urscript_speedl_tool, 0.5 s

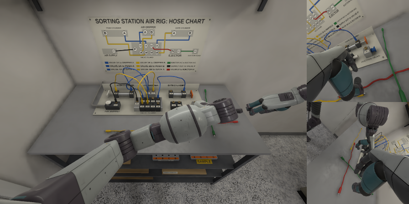R 531 471 405, 5 93 36, -100 3 8, 29, tips 21 33 153, 34 83 154, 9 83 155. L 264 576 444, -1 100 5, 26 5 -96, 9, tips 24 -37 133, 26 -79 135, 8 -54 93. Base. Head 0 45. Camera 666, 0 71 71, 100 0 0

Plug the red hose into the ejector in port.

speedl(in_tool([0.000, 0.000, 0.000, 0.00, 0.00, 0.00]), a=5) # right
rq_move(192) # right
set_thumb([0.000, 0.000, 0.000]) # right
set_index([0.000, 0.000, 0.000]) # right
set_middle([0.000, 0.000, 0.000]) # right
speedl(in_tool([0.010, 0.010, 0.106, -0.01, 0.00, 0.00]), a=5) # left
rq_move(235) # left
set_thumb([0.000, 0.000, 0.000]) # left
set_index([0.000, 0.000, 0.000]) # left
set_middle([0.000, 0.000, 0.000]) # left
set_base([0.000, 0.000, 0.000])
set_head([0.00, 0.00])
